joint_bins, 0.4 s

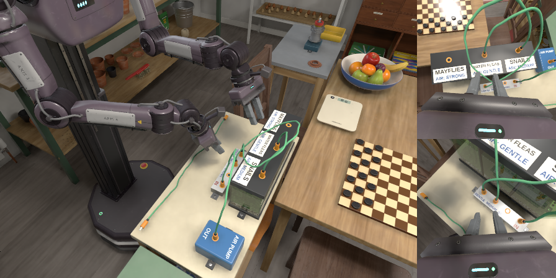R joints 11 4 -32 78 -24 -53 13, 516 38 106, 36 35 -86, 70 -72 0, 28. L joints 15 -5 -12 89 7 -75 -8, 616 101 234, 48 -11 -87, -23 -97 0, 28. Torso joints 929. Base. Camera 807 -545 835, -34 60 -73, 87 49 -1

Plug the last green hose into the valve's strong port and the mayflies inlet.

104 139 161 155 73 88 132 66 109 122 155 150 95 84 91 64 128 128 128 128
